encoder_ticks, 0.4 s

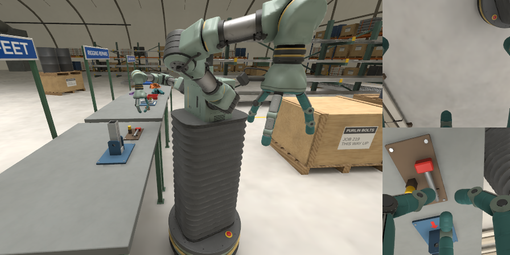R joints 120 87 -110 125 -110 110 66, 327 -390 163, 1 19 -98, -45 88 16, 28, tips 0 -24 145, 18 10 144, -19 11 144. L joints 123 19 61 99 13 124 97, 164 586 359, 0 0 -100, 0 -100 0, 142, tips 0 82 147, 71 -41 147, -71 -41 147. Torso joints 375. Base. Camera 519 863 516, -39 -84 -37, -91 42 1
3417,3038,801,3468,793,3303,2799,28,0,-24,145,18,10,144,-19,11,144,3444,2269,2740,3178,2198,3459,3152,142,0,82,147,71,-41,147,-71,-41,147,375,0,0,2048

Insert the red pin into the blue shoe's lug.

3318,3065,774,3467,782,3070,3260,42,0,-29,146,25,15,147,-26,14,147,3444,2269,2740,3178,2199,3459,3152,142,0,82,147,71,-41,147,-71,-41,147,375,0,0,2048
